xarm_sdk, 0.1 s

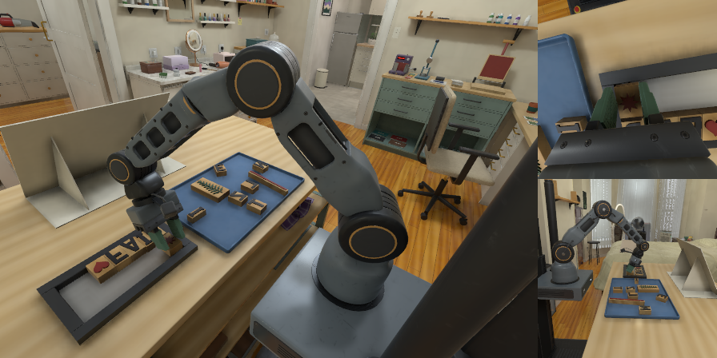R 430 183 891, -43 -2 -90, -2 100 -1, 35. Base. Camera 29 413 1351, 45 -71 -55, -81 -58 8
arm.set_servo_cartesian([429.6, 182.9, 890.7, -179.3, -25.5, -179.4])
arm.set_gripper_position(313)
base.move(0.0, 0.0, 0.0)

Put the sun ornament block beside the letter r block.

arm.set_servo_cartesian([429.6, 183.0, 885.0, -179.3, -25.4, -179.4])
arm.set_gripper_position(10)
base.move(0.1, 0.0, 0.0)
